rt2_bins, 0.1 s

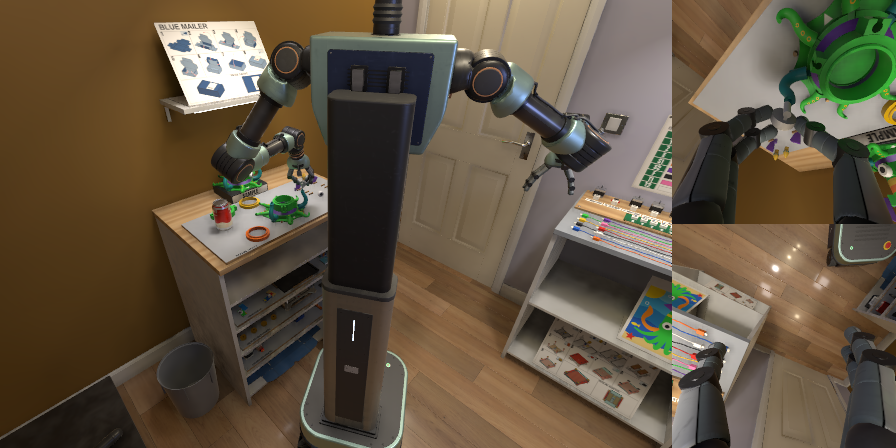R 424 -592 1078, 0 0 -100, 0 100 0, 126, tips 0 -75 146, 12 74 147, -12 74 147. L 389 343 1004, 37 1 -93, -29 95 -11, 19, tips 0 19 145, 12 -20 147, -12 -14 145. Base. Camera -841 -108 1625, 82 20 -54, 25 -97 1

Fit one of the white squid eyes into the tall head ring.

0 128 128 128 128 128 128 0 128 128 128 128 128 128 128 128 128 125 129 128 128 125 98 247 128 127 128 128 128 128 128 128 128 128 128 128
